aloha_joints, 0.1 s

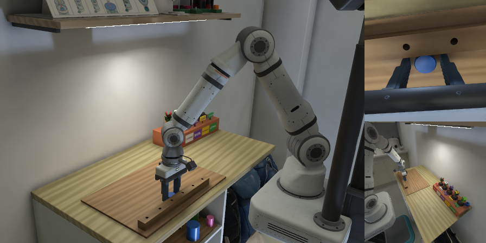R joints -43 28 118 0 34 45, 397 316 23, 0 0 -100, 4 100 0, 48. Torso joints 488. Base. Camera -215 1119 665, 55 -76 -35, -80 -59 3
[-0.753, 0.497, 2.053, 0.000, 0.591, 0.792, 0.44, 0.488, 0.000, 0.000, 0.000]

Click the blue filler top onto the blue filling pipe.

[-0.752, 0.497, 2.053, 0.000, 0.591, 0.792, 0.18, 0.488, 0.000, 0.000, 0.000]
